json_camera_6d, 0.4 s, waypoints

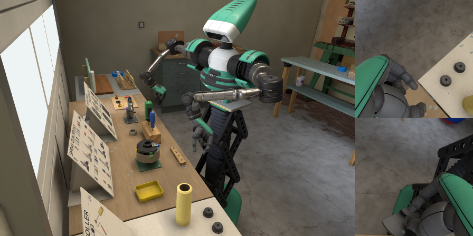R -119 -134 1789, -5 78 63, 100 3 4, 0, tips 15 36 124, 16 55 126, 7 45 63, -10 42 56, -22 42 51. L 94 135 1047, -27 96 3, -95 -27 -14, 13, tips 15 -27 124, 15 -66 125, 7 -44 74, -10 -40 66, -22 -39 60. Base. Camera 832, 3 -89 -45
{"right": {"position": [-0.119, -0.134, 1.789], "rotation": [-0.015, -0.628, 0.778, 0.999, 0.026, 0.041], "gripper": 0.000, "thumb": [0.015, 0.036, 0.124], "index": [0.016, 0.055, 0.126], "middle": [0.007, 0.045, 0.063], "ring": [-0.010, 0.042, 0.056], "little": [-0.022, 0.042, 0.051]}, "left": {"position": [0.094, 0.135, 1.047], "rotation": [0.130, 0.069, -0.989, -0.953, -0.266, -0.144], "gripper": 0.013, "thumb": [0.015, -0.027, 0.124], "index": [0.015, -0.066, 0.125], "middle": [0.007, -0.044, 0.074], "ring": [-0.010, -0.040, 0.066], "little": [-0.022, -0.039, 0.060]}, "base": [0.000, 0.000, 0.000]}

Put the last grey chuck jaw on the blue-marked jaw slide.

{"right": {"position": [-0.068, -0.128, 1.713], "rotation": [-0.509, -0.576, 0.640, 0.850, -0.215, 0.481], "gripper": 0.000, "thumb": [0.017, 0.049, 0.119], "index": [0.018, 0.043, 0.122], "middle": [0.007, 0.045, 0.063], "ring": [-0.010, 0.042, 0.056], "little": [-0.022, 0.042, 0.051]}, "left": {"position": [0.094, 0.136, 1.047], "rotation": [0.130, 0.076, -0.989, -0.955, -0.260, -0.146], "gripper": 0.012, "thumb": [0.015, -0.027, 0.124], "index": [0.015, -0.066, 0.125], "middle": [0.006, -0.043, 0.073], "ring": [-0.010, -0.040, 0.065], "little": [-0.022, -0.039, 0.060]}, "base": [0.000, 0.000, 0.000]}
